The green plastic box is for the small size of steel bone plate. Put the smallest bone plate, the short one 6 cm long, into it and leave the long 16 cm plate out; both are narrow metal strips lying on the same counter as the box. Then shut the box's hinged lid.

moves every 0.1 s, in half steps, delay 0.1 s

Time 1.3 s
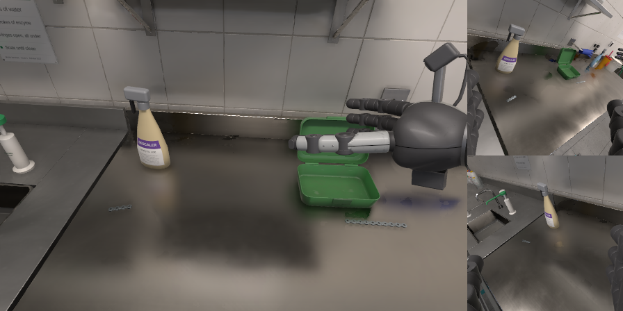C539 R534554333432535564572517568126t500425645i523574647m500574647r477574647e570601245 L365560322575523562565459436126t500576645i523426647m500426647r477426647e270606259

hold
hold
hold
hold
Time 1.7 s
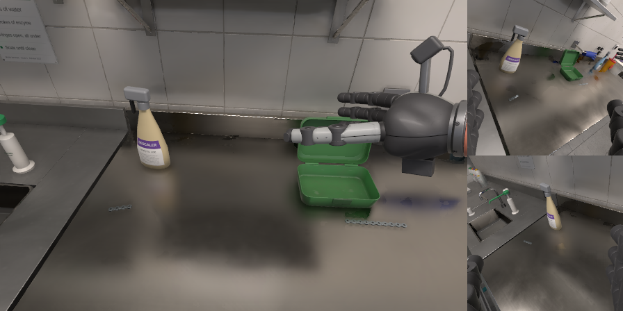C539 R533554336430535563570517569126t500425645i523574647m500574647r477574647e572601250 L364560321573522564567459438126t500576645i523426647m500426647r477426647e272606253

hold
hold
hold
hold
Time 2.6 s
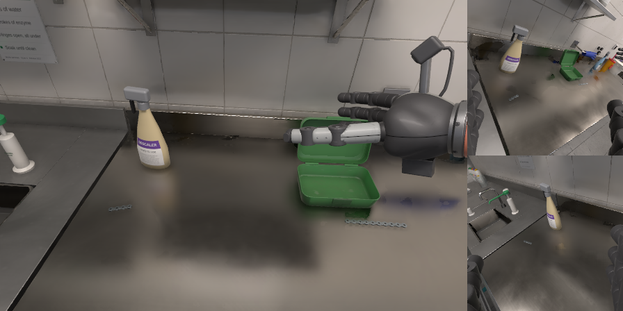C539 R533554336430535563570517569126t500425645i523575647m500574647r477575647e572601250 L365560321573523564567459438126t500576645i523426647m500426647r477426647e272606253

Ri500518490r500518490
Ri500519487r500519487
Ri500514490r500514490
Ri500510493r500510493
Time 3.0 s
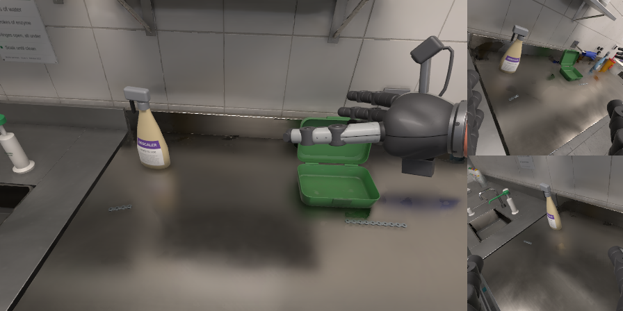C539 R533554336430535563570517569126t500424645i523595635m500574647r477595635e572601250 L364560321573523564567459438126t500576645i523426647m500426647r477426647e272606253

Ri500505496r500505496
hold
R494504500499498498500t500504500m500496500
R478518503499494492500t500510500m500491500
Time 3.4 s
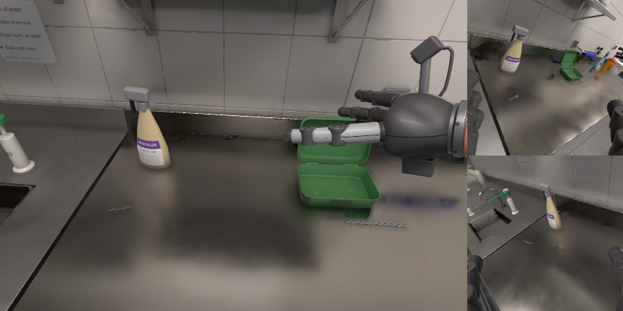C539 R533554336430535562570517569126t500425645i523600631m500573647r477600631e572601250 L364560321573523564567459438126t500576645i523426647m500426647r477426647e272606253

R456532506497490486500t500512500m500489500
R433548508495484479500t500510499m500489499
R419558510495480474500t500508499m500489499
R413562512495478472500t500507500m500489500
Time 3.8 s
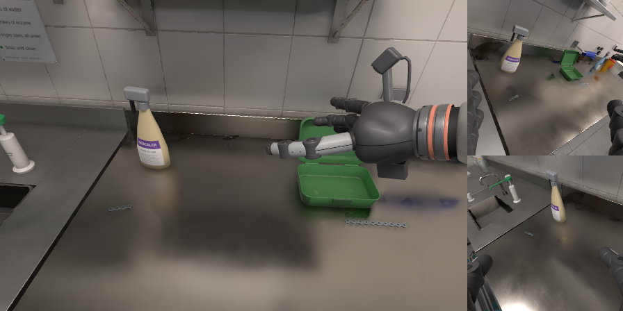C539 R524561337430543556566511574107t500436645i523600632m500561647r477600632e573600252 L365560321573523564567459438126t500576645i523426647m500426647r477426647e272606253

R414562514494478470500t500506500m500488500
R415562518495478472500t500506500m500487498
R417562522495478472500t500507499m500488493
R418562526493478473500t500508500m500487487
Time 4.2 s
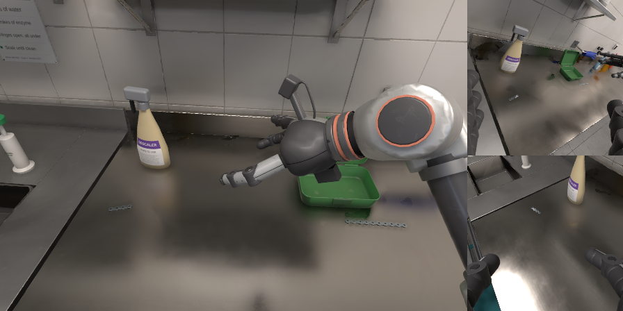C539 R503577340433562542553500585082t500444645i523600632m500544645r477600632e574593263 L365560321573523564567459438126t500576645i523426647m500426647r477426647e272606253

R417562530493478473500t500509500m500488487
R418560532495480474500t500509497m500489491
R419560534495480474500t500510493m500490496
R420560538495480472500t500510490m500491499
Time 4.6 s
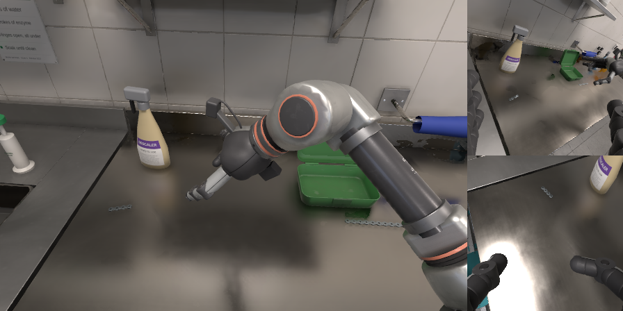C539 R487589345441575530539495592060t500452645i523600632m500530632r477600632e574587279 L365560321573523564567459438126t500576645i523426647m500426647r477426647e272605253

R419560540495480472500t500510487m500494499
R419560540497480473500t500511490m500496500
R419560540497478473500t500509494
R419558542495480474500t500507497e424480619
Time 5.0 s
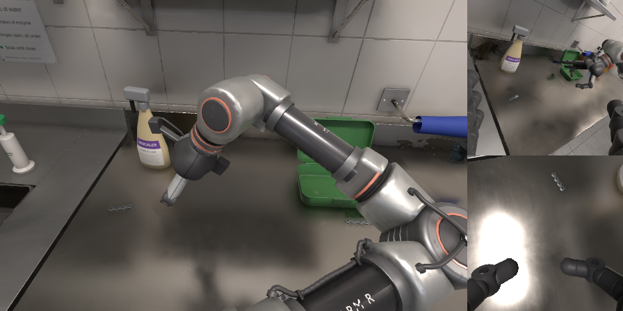C539 R467605355456588517520491598035t500468630i523600632m500521631r477600632e560581313 L364560321573523564567459438126t500576645i523426647m500426647r477426647e272605253

R420560544495480474500t500506500e417482610
R422558545497480473500t500507501
R422560545495480474500t500504500i500502498m500497499r500502498
R421558548495480474500t500500499i500503497m500500499r500503497
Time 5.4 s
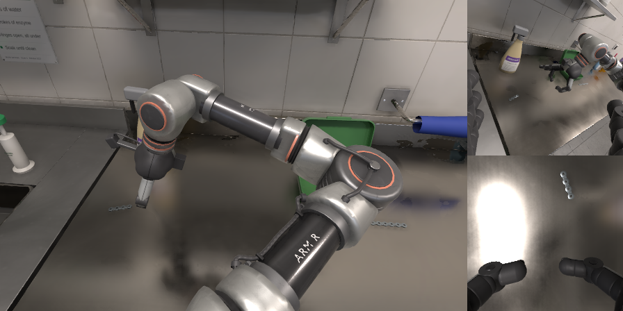C539 R450618364473596507503493600027t500475629i523600632m500521631r477600632e540579337 L364560321573523564567459438126t500576645i523426647m500426647r477426647e272605253

R421560548497480473500t500500499m500499499
R424558549498482475500t500502500m500501500
R429554547498482475500i500504496r500504496
R441544539497484480500
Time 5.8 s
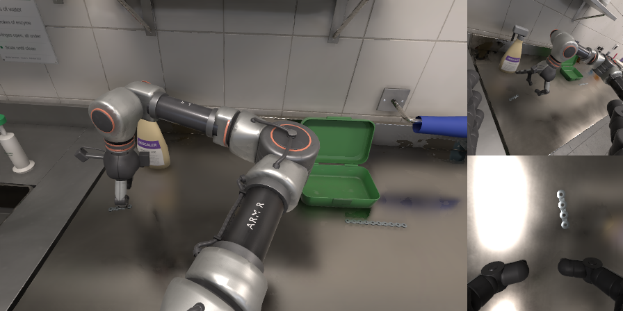C539 R435630373489599502489497599026t500476629i523599632m500520630r477599632e520580349 L364560321573523564567459438126t500576645i523426647m500426647r477426647e272605253

R458530527500490487500
R481514513501496496500
hold
hold
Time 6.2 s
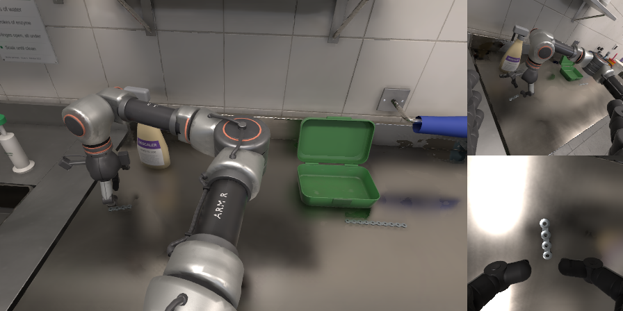C539 R425637379500600499480501598024t500478629i523600632m500520630r477600632e505581354 L364560321573523564567459438126t500576645i523426647m500426647r477426647e272606253

hold
R496522501
R494544502
R496554501
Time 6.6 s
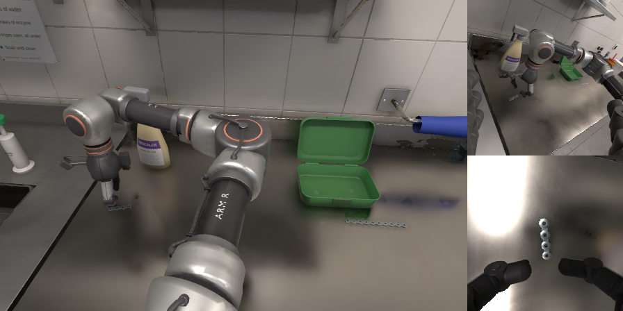C539 R425639379500600500480500598024t500478629i523600632m500520630r477600632e505582354 L364560321573523564567459438126t500576645i523426647m500426647r477426647e272606253

R498554501e497518503
R498542501
R500526500
R500512500
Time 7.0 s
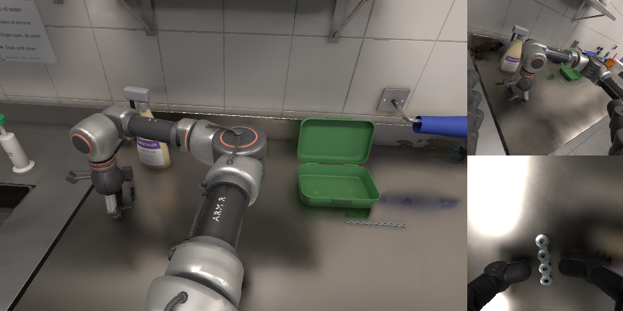C539 R424650379500600500480500598024t500478629i523600632m500520630r477600632e504586355 L365560321573523564567459438126t500576645i523426647m500426647r477426647e272605253

Ri500505495r500502498
R500504500
Ri500506495r500503497
Rt500502501i500502498m500498501
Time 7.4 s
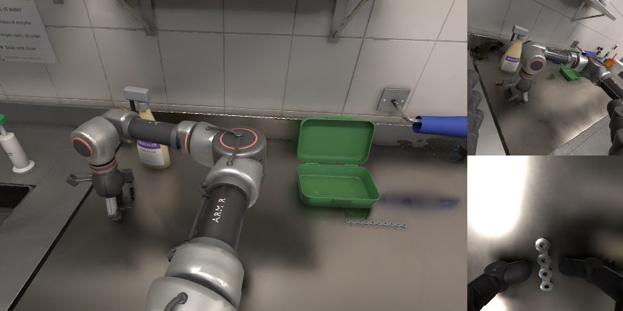C539 R424651379499600500480500598024t500478628i523601631m500520630r477600631e504586355 L365560321573523564567459438126t500576645i523426647m500426647r477426647e272605253

Rt500504501m500496501
hold
Rt500504500m500495500
Rt500503500m500495500
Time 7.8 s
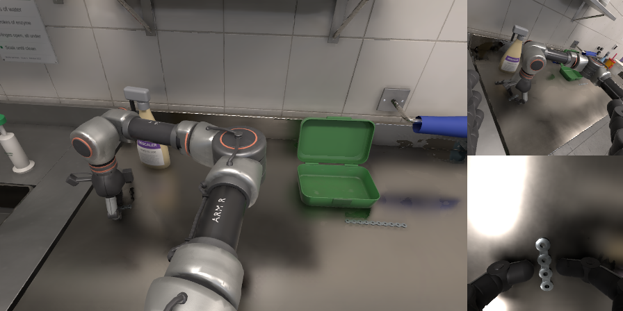C539 R424650379499600500480500598017t500481629i523603629m500517630r477600631e504586355 L364560321573523564567459438126t500576645i523426647m500426647r477426647e272606253

Rt500503500m500495500
Rt500503500m500496500
Rt500503500m500496500
Rt500503501m500496501r500502498
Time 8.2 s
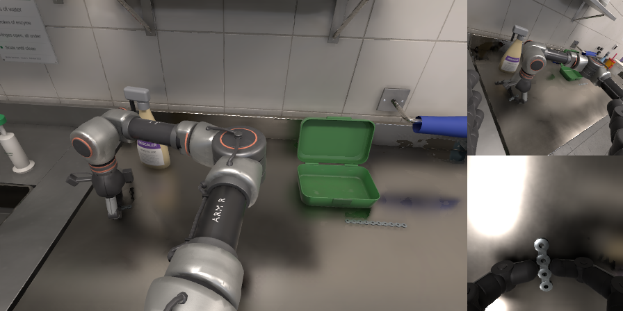C539 R424651379500600500480500598010t500484628i523603629m500512630r477600631e504586355 L364560321573523564567459438126t500576645i523426647m500426647r477426647e272606253

Rt500499500i500499501m500498499
Rt500501498i500495504m500496497r500499501
Ri500494505r500496503
Rt500503499i500494505m500495498r500494505
R502496499i500494505r500493505
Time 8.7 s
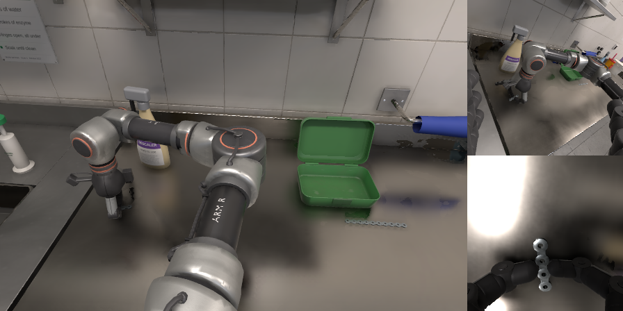C539 R424651379499600501480499598008t500484628i523599632m500510629r477599632e504586355 L364560321573523564567459438126t500576645i523426647m500426647r477426647e272606253

R502488499i500494505r500494505
R500482500i500494505r500494504
R502476499497502499500t500504499i500493505r500495504
R513456500499512498500
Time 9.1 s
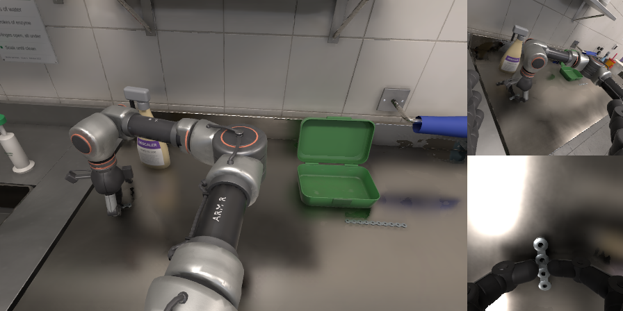C539 R425648379500600500480500598007t500485629i523593637m500510630r477592638e504585355 L364560321573523564567459438126t500576645i523426647m500426647r477426647e272606253

R526436502502524499500t500504498i500498501m500495498r500497502
R544432504502532499500i500498501r500500499
R561442505501536497500
R580462507501538497500i500497502r500498501
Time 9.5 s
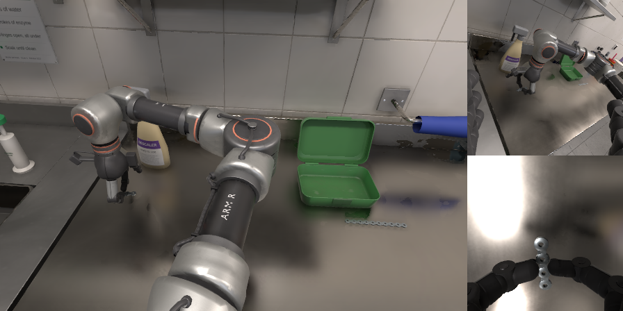C539 R432635380500600501500499600007t500485629i523588640m500510631r477589639e509580353 L364560321573522564567459438126t500576645i523426647m500426647r477426647e272606253

R594482509501536497500i500497502r500493504
R602494510501536497500
R604498509501536497500
R606500508501534497500e570500457
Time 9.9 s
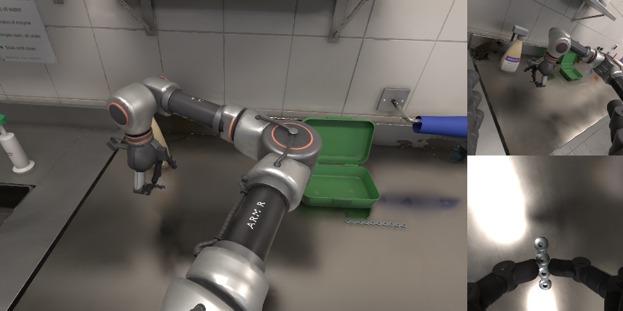C539 R453631382502600502528497596007t500485629i523586642m500510631r477584642e524578347 L364560321573522564567459438126t500576645i523426647m500426647r477426647e272606253

R606502508501534497500e567498454
R604502509501536497500e566498450
R606502508503536497500e556506454
R607500510503534497500e554510452
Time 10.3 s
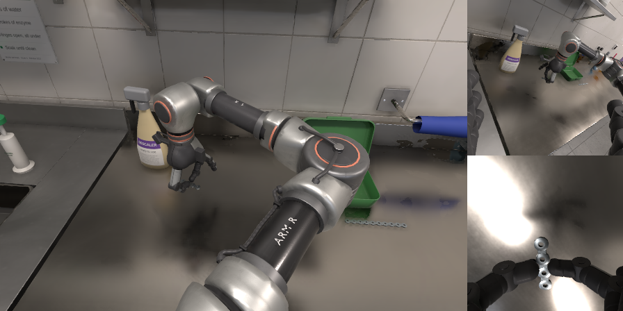C539 R476631384504600503552496585007t500485629i523585642m500510631r477583643e540578336 L364560321573523564567459438126t500576645i523426647m500426647r477426647e272606253

R606502508501534496500e549506452
R604500509501536497500
R605500511503536497500
R606500508503534497500
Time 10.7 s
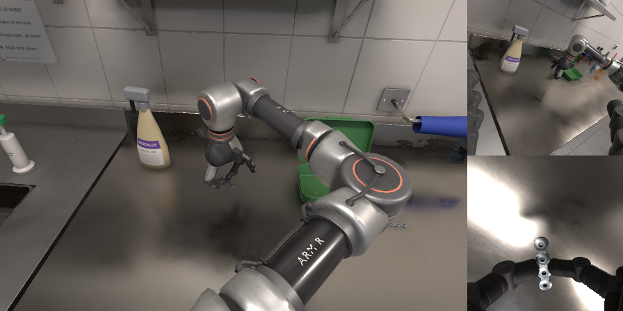C539 R503631387507600503575493566007t500485629i523585642m500510631r477583643e554581323 L364560321573523564567459438126t500576645i523426647m500426647r477426647e272606253

R606502508501534497500
R604502509501536497500
R605500511503536497500
R604500509503534497500
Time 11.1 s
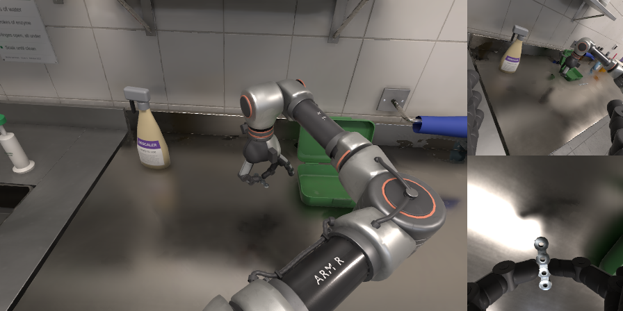C539 R523632388508600502589492546007t500485629i523585642m500510631r477583643e559582316 L365560321573523564567459438126t500576645i523426647m500426647r477426647e272606253

R606500508501534496500
R607500510501536496500
R605502511503536497500
R604502509503534497500
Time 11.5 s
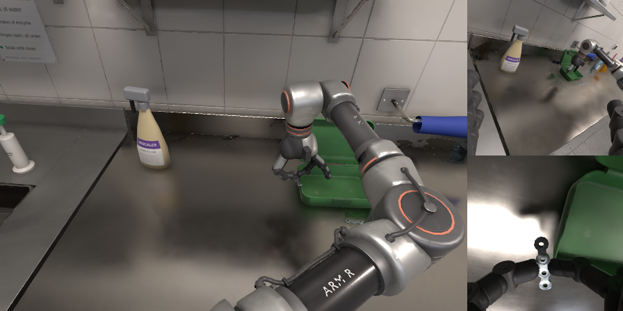C539 R547632391510599500597490520007t500485629i523585642m500510631r477583643e562583311 L364560321573523564567459438126t500576645i523426647m500426647r477426647e272606253

R602500508503534497500
R583500508503528497500
R559500507501520497500
R531500504501510497500
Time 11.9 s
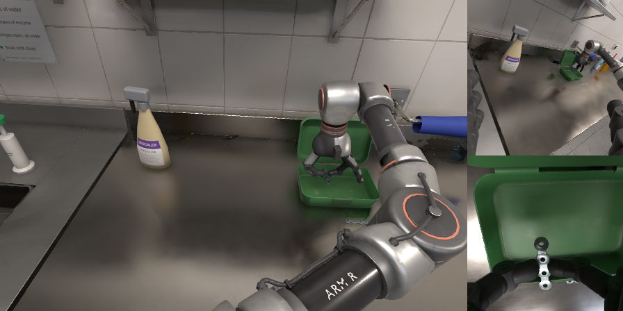C539 R568632392511599499599489496007t500485629i523585642m500510631r477583643e562583311 L365560321573523564567459438126t500576645i523426647m500426647r477426647e272606253

R509500503
hold
hold
R498520501501500496500
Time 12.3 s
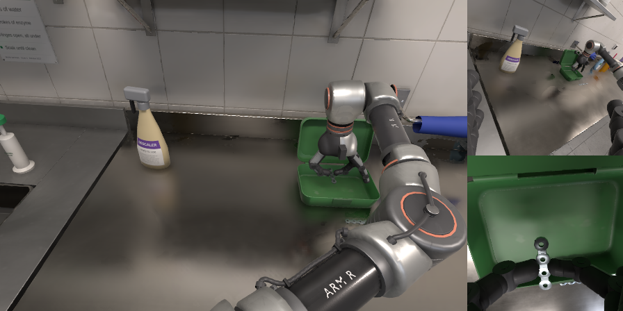C539 R569632393512599499599488494007t500485629i523585642m500510631r477583643e562583311 L364560321573523564567459438126t500576645i523426647m500426647r477426647e272606253

R499542503499500492500
R499560503
R498566501499500498500
R500554500
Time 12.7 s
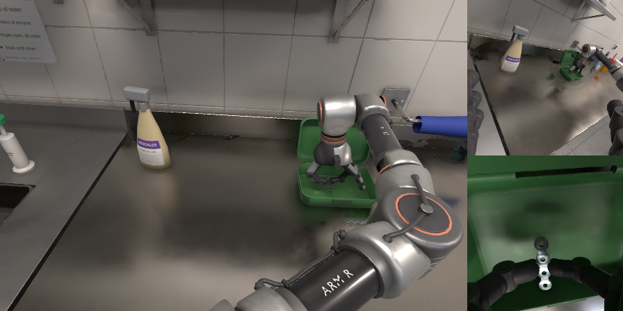C539 R569642393516599499599484494007t500485629i523585642m500510631r477583643e562584311 L364560321573523564567459438126t500576645i523426647m500426647r477426647e272606253

R502536499t500502499m500496498
R499520498t500501499m500499499
R500508500t500499500m500501500
R500502500t500498500
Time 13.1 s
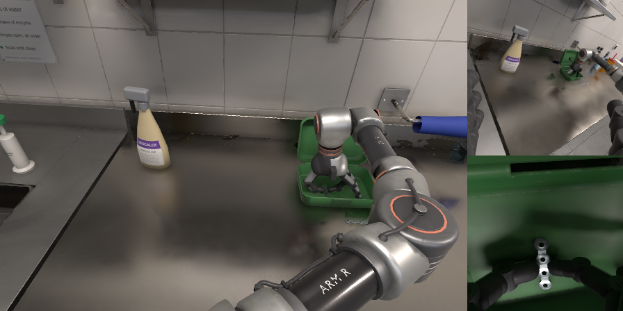C539 R569649393516599499599484495007t500485629i523585642m500511631r477583643e562586311 L364560321573523564567459438126t500576645i523426647m500426647r477426647e272606253

Rt500497500m500502500
Rt500496500m500503500
Rt500493501i500503498m500507500r500504498
Rt500493501i500510493r500511493
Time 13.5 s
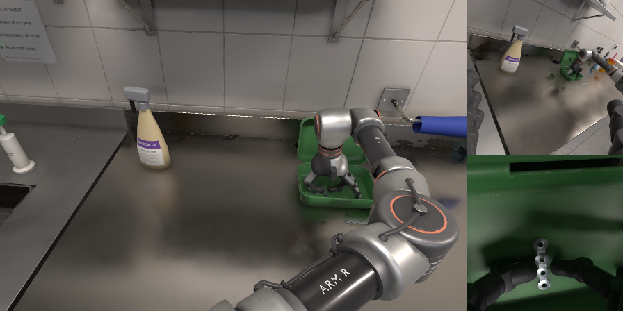C539 R569649393516599499599484494012t500483628i523585642m500513631r477583643e562586311 L364560321573523564567459438126t500576645i523426647m500426647r477426647e272606253

Ri500511492r500513491
Rt500495502i500511492r500513491
R500500500i500509493r500509493
R500494500r500506495
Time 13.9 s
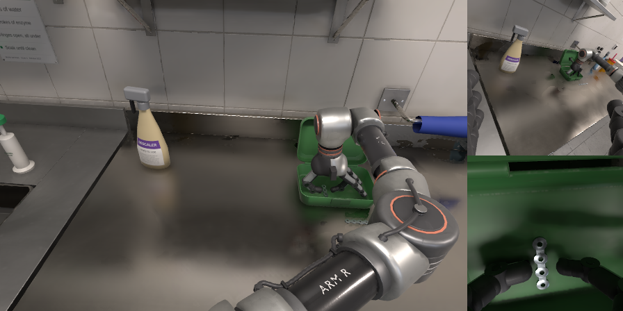C539 R569649393516599499599484494022t500478628i523599632m500518631r477599632e562586311 L364560321573523564567459438126t500576645i523426647m500426647r477426647e272606253

R502476499505500503500
R502454499510500505500t500497500i500502498m500503500r500502498
R501428504516498509500t500493500m500509500
R502410512522494509500t500489501m500514500r500501499
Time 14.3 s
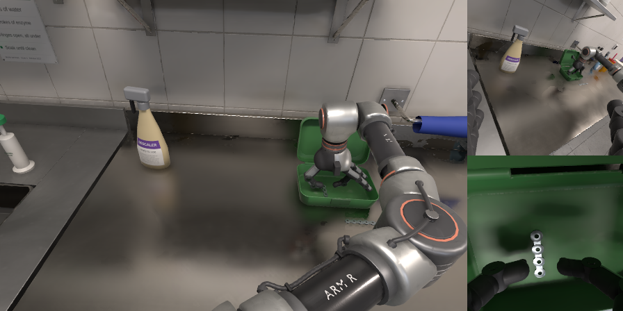C539 R569642393513599504599487494027t500475629i523602630m500520631r477602630e563585308 L365560321573523564567459438126t500576645i523426647m500426647r477426647e272606253

R505408528527492506500t500487507m500517508
R506412542528492503500t500483515m500518515
R505418553530492502500t500486513
R505420558534492499500m500507507
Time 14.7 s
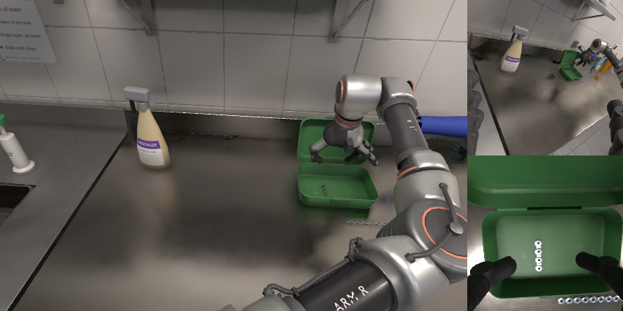C539 R570619402507596528600493498068t500457642i523603629m500543644r477602629e565583306 L364560321573523564567459438126t500576645i523426647m500426647r477426647e272606253

R507422559533492497500t500497503
R507422559533492497500
R507428565533490497500
R508440569531490498500t500501499
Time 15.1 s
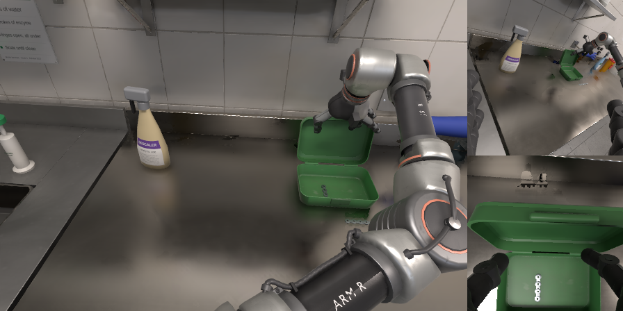C539 R572602416505586551600492504074t500453645i523603629m500545646r477602629e563581309 L364560321573523564567459438126t500576645i523426647m500426647r477426647e272606253

R507476578525494498500
R508516586516496499500
R506550580506498498500
R504570568497500499500
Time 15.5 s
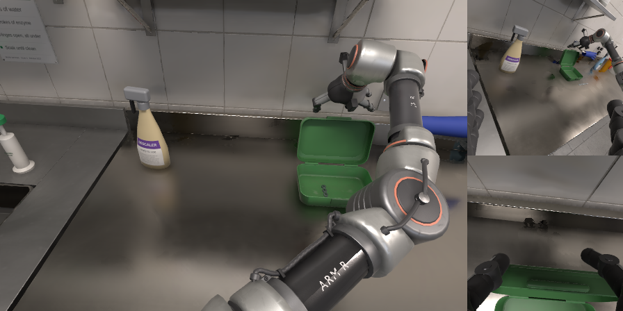C539 R573601432503579561599491507074t500453645i523603629m500545646r477602629e558580317 L364560321573523564567459438126t500576645i523426647m500426647r477426647e272605253

R504566549496500499500
R503550535
R501526516
R499508504
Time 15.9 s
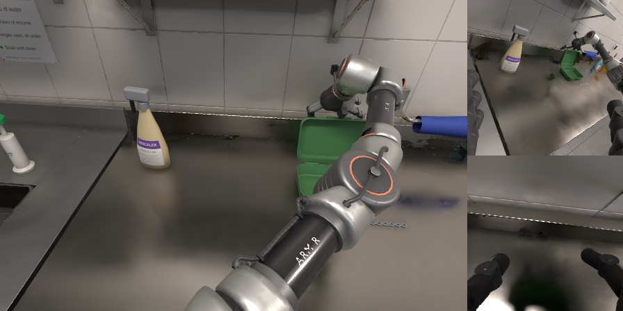C539 R574613442503581559599491507074t500453645i523603629m500545646r477602629e548581329 L364560321573523564567459438126t500576645i523426647m500426647r477426647e272605253

hold
R500502500498500501500
hold
hold
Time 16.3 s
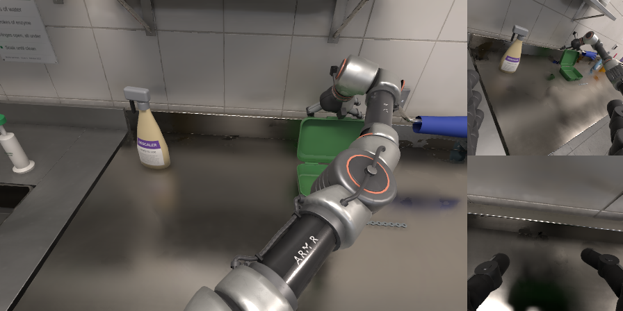C539 R574614442503581558599491507074t500453645i523603629m500545646r477602629e547581330 L364560321573523564567459438126t500576645i523426647m500426647r477426647e272606253

R499488477502502499500
R499478454502504499500e554496440
R501474434502504499500
R495476423
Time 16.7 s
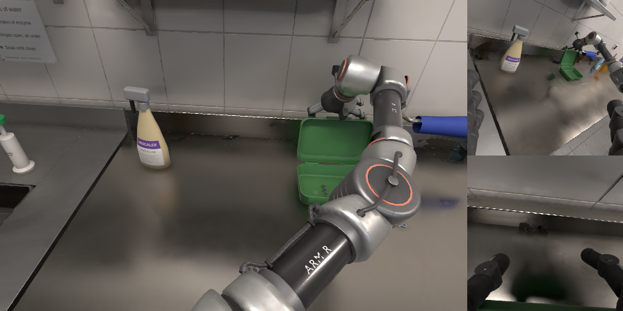C539 R574611436505581559599490505074t500453645i523603629m500545646r477602629e553581324 L365560321573523564567459438126t500576645i523426647m500426647r477426647e272606253

R494484420503500501500
R494492420
R493502418
R493510418503498501500
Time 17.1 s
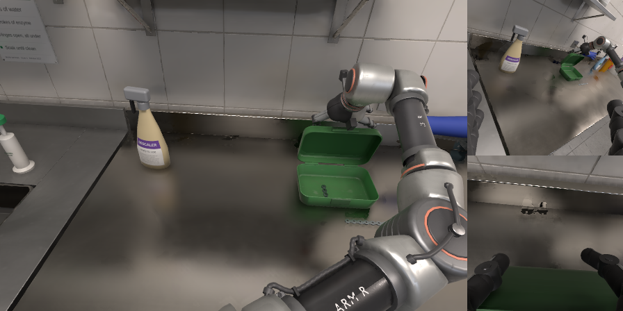C539 R572608416505579561599490504074t500453645i523603629m500545646r477602629e567583301 L365560321573523564567459438126t500576645i523426647m500426647r477426647e272606253

R493518418503500501500
R492524420501504504500
R491532423499508509500
R490540427499510511500e513512426 Le500500500
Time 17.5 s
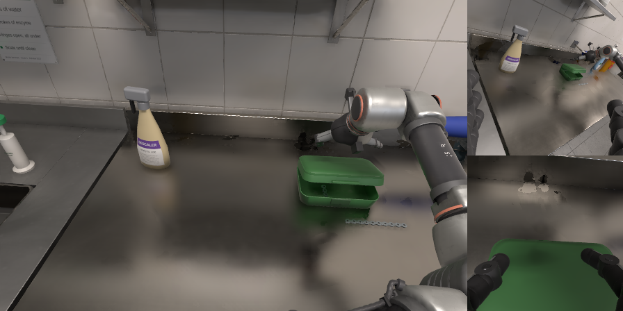C539 R570613399506578562600493500074t500453645i523603629m500545646r477602629e573585282 L364560321573523564567459438126t500576645i523426647m500426647r477426647e272606253

R492548433499510511500e509514432
R493554443499510511500e505512439
R494554458498508507500
R495548472499504504500
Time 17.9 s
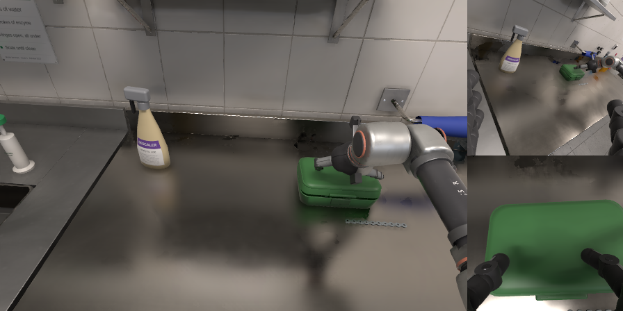C539 R569622387505578562600499493074t500453645i523603629m500545646r477602629e574587271 L365560321573523564567459438126t500576645i523426647m500426647r477426647e272606253

R499542484
R499532492
R500530494
hold
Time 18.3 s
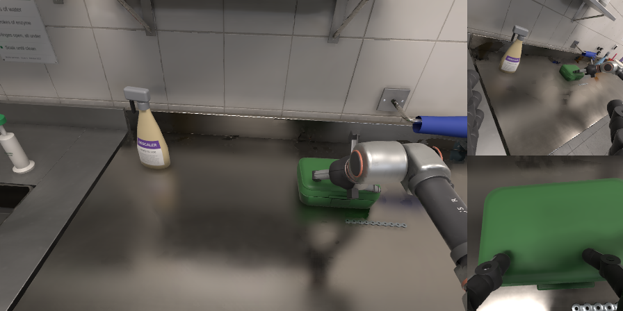C539 R568628384505577563600500492074t500454644i523603629m500547646r477602629e575587266 L364560320573522564567459438126t500576645i523426647m500426647r477426647e272605253

Rt500499501m500498501
hold
R504520501t500498501m500497502
R504498501
R503472497t500496500m500499501
